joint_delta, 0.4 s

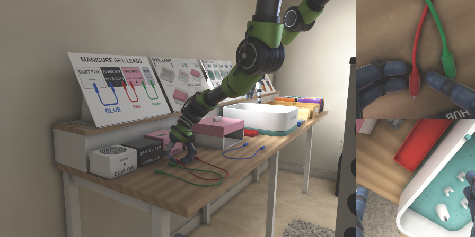R joints 7 51 21 12 -108 15, 657 -248 204, 5 0 -100, 92 -39 5, 126, tips 0 -75 146, 12 74 147, -12 74 147. L joints 2 2 64 -48 -71 -75, 435 333 0, 1 7 -100, 4 100 7, 22, tips 0 20 130, 12 -19 130, -12 -19 130. Torso joints 804. Base. Camera -458 824 355, 86 -47 -17, -48 -88 0

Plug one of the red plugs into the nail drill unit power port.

R500502496500502500500t500500500i500500500m500500500 L499504492499502504499t500498500i500501501m500501501 B500500500
